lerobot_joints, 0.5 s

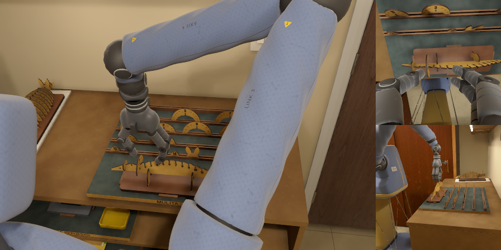R joints 132 23 -118 126 -62 26 -74, 583 -44 152, 1 -3 -100, -11 -99 3, 63, tips 0 -44 177, 15 42 178, -15 42 179. Torso joints 588. Base. Camera -147 -307 905, 75 14 -65, 15 -99 -4
{"j1.pos": 132.3, "j2.pos": 23.0, "j3.pos": -117.5, "j4.pos": 125.7, "j5.pos": -62.0, "j6.pos": 25.7, "j7.pos": -74.4, "grip.pos": 41, "thumb_x.pos": 0.0, "thumb_y.pos": -43.5, "thumb_z.pos": 176.7, "index_x.pos": 15.2, "index_y.pos": 41.5, "index_z.pos": 178.0, "middle_x.pos": -15.2, "middle_y.pos": 41.7, "middle_z.pos": 178.5, "t1.pos": 587.8, "forward.pos": 0.0, "left.pos": 0.0, "turn_left.pos": 0.0}

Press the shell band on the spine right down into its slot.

{"j1.pos": 131.9, "j2.pos": 27.4, "j3.pos": -118.4, "j4.pos": 127.9, "j5.pos": -59.8, "j6.pos": 23.4, "j7.pos": -72.3, "grip.pos": 48, "thumb_x.pos": 0.0, "thumb_y.pos": -48.4, "thumb_z.pos": 176.6, "index_x.pos": 15.2, "index_y.pos": 46.9, "index_z.pos": 177.8, "middle_x.pos": -15.2, "middle_y.pos": 47.0, "middle_z.pos": 178.3, "t1.pos": 587.8, "forward.pos": 0.0, "left.pos": 0.1, "turn_left.pos": 0.0}
